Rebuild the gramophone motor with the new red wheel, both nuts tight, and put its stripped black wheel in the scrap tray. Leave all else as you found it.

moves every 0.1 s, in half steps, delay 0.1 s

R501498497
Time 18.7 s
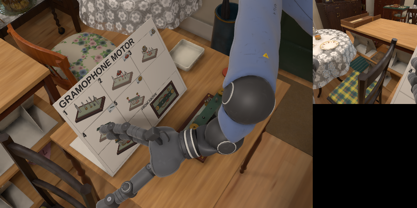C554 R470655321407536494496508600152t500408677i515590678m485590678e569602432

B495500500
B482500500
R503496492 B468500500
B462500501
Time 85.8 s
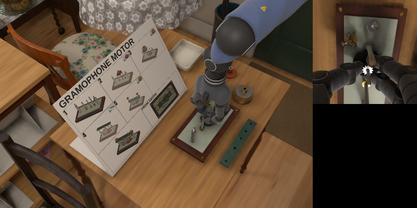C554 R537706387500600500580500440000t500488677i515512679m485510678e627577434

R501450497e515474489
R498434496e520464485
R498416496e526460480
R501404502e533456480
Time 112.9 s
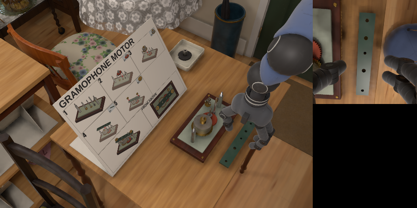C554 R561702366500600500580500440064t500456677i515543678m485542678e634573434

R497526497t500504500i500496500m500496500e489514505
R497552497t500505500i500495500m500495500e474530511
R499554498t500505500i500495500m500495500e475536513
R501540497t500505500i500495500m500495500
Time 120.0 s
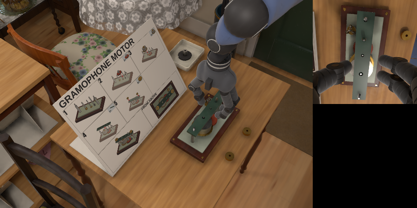C554 R540684383500600498584499446044t500466677i515532678m485533678e637565429

R592494480500446500500e571492513
R596502481502442499500e572496515
R587520480502442499500e557506517
R571548483500444500500e533522521
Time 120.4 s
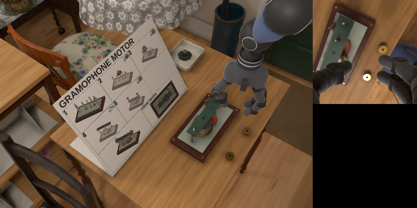C554 R560683379500600500599500484044t500466677i515532678m485533678e652564432

R548568486499446498500e505534526
R523574492499450498500e480540524
R505568496500462500500e474536520
R500552496500480500500
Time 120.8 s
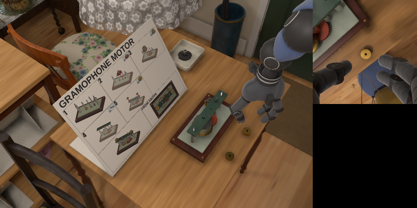C554 R569699377500600500597500524044t500466677i515533678m485533678e649571436

R503530497500492500500
R501510497
hold
hold
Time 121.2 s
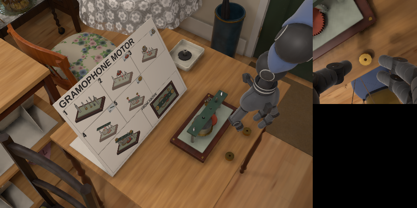C554 R569705377500600500595500530044t500466677i515533678m485533678e647573438

hold
R499524498502500499500t500504500i500496500m500495500
R499546498t500505500i500495500m500494500
R497546499t500505500i500495500
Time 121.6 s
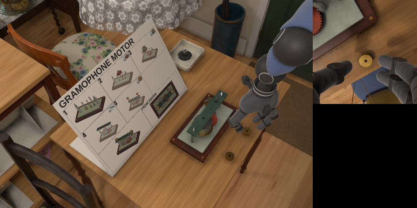C554 R569710377501600500595499530038t500469677i515530678m485530678e643577439

R499534498501500502500t500503499i500497499m500497499
R500518496t500510497i500492498m500492498
Rt500504499i500497499m500497499
Rt500507498i500495499m500494499
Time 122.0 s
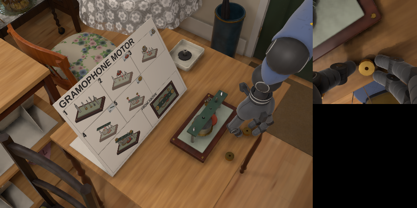C554 R568715377500600500595500530024t500477675i515524677m485523677e640580440

Rt500496502i500503501m500503501
Rt500500502i500499501m500498501
Rt500501502i500498501m500497501
Rt500504501
Rt500505500i500496500m500495500
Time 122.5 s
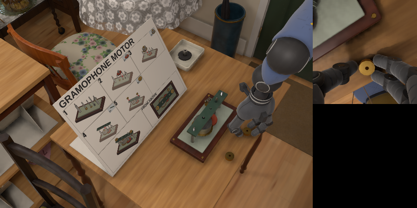C554 R568715377500600500595500530022t500477677i515522678m485521678e641580440

Rt500506500i500496500m500495500
Rt500501500i500495500m500500499
Rt500504499i500499500m500498499
Rt500507497i500496498m500495498
Rt500511495i500494497m500492497
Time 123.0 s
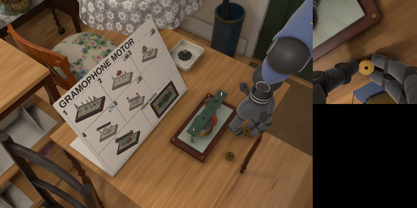C554 R568715377500600500595500530019t500479677i515521679m485520678e641580440

Ri500493497
R501496497m500491498e504496498
R501482497t500509497i500493498
R501466497
